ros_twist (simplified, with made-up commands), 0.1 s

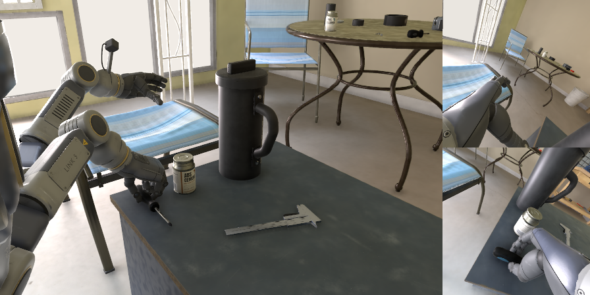R 442 194 17, 4 17 -98, 97 -23 0, 16, tips 14 30 124, 25 60 125, 8 61 125, -10 40 59, -21 39 53. L 634 370 184, 72 -53 -45, -62 -78 -6, 96, tips 15 37 106, 21 -130 107, 4 -130 108, -13 -131 105, -30 -122 86. Camera 95 -446 467, 61 67 -42, 74 -68 0

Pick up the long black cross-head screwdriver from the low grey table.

right_twist: {linear: {x: 0.003, y: 0.002, z: 0.032}, angular: {x: 0.00, y: 0.00, z: 0.00}}
right_gripper: {position: 0.001}
right_thumb: {thumb_x: 0.000, thumb_y: 0.000, thumb_z: 0.000}
right_index: {index_x: 0.000, index_y: 0.000, index_z: 0.000}
right_middle: {middle_x: 0.000, middle_y: 0.000, middle_z: 0.000}
right_ring: {ring_x: 0.000, ring_y: 0.000, ring_z: 0.000}
right_little: {little_x: 0.000, little_y: 0.000, little_z: 0.000}
left_twist: {linear: {x: 0.000, y: 0.000, z: 0.000}, angular: {x: 0.00, y: 0.00, z: 0.00}}
left_gripper: {position: 0.096}
left_thumb: {thumb_x: 0.000, thumb_y: 0.000, thumb_z: 0.000}
left_index: {index_x: 0.000, index_y: 0.000, index_z: 0.000}
left_middle: {middle_x: 0.000, middle_y: 0.000, middle_z: 0.000}
left_ring: {ring_x: 0.000, ring_y: 0.000, ring_z: 0.000}
left_little: {little_x: 0.000, little_y: 0.000, little_z: 0.000}
